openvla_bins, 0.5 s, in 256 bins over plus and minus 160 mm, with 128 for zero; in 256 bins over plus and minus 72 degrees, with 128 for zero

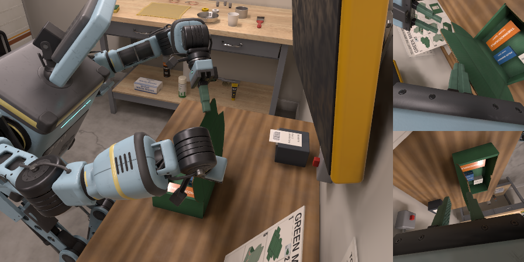R 15 104 795, 9 33 94, -96 -23 17, 32. L 28 -65 920, 15 98 -13, -18 15 97, 0. Base. Camera 803, 3 -80 -60

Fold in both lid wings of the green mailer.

128 128 128 128 128 128 75 91 146 154 128 128 128 0 128 128 128
